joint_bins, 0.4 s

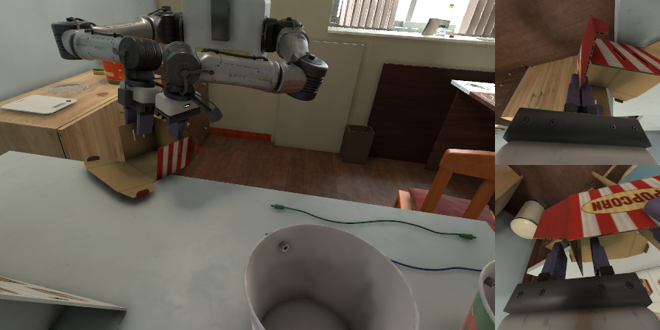R joints 89 24 -88 92 77 -93 95, 579 -86 942, 18 -9 -98, 47 88 0, 40. L joints 81 16 -75 77 89 -93 -58, 580 18 941, -10 -19 -98, 88 -47 0, 1. Torso joints 251. Base. Camera 1188 298 1250, -84 -14 -52, -19 98 5

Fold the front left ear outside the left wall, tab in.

128 128 128 121 128 129 125 123 128 128 128 128 128 128 128 2 128 128 128 128
